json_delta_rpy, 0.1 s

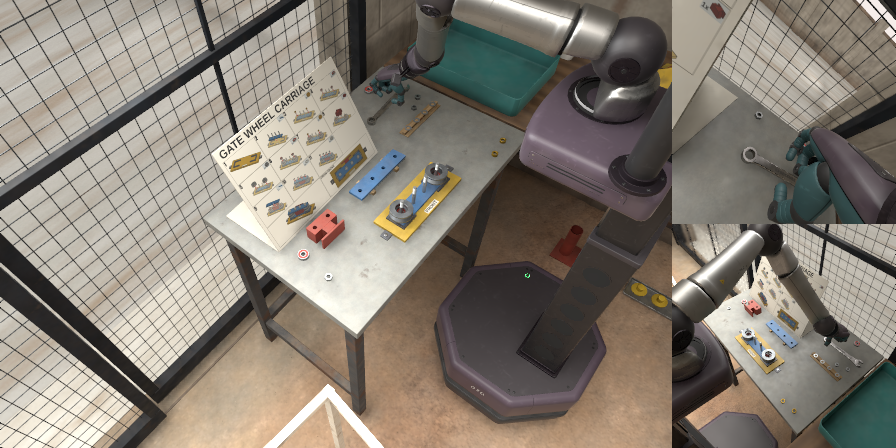R 619 -59 862, 0 1 -100, 100 0 0, 19, tips 17 23 106, 17 71 107, 6 43 73, -10 40 65, -21 39 59. Base. Camera -75 898 1883, 42 -42 -81, -76 -65 -6

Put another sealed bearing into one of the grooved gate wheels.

{"arm": {"position": {"x": 20.5, "y": -10.2, "z": -3.2}, "grip": 0.25}}
